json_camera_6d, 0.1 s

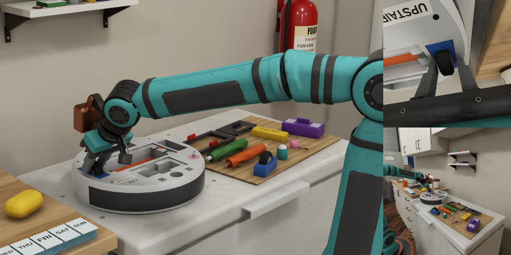R -235 90 1535, -42 63 65, -70 23 -67, 33. Camera 684, 1 -94 -33
{"arm": {"position": [-0.235, 0.090, 1.535], "rotation": [0.578, 0.738, -0.348, -0.701, 0.232, -0.674], "gripper": 0.033}}

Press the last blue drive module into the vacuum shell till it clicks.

{"arm": {"position": [-0.235, 0.089, 1.536], "rotation": [0.579, 0.736, -0.349, -0.702, 0.232, -0.674], "gripper": 0.033}}
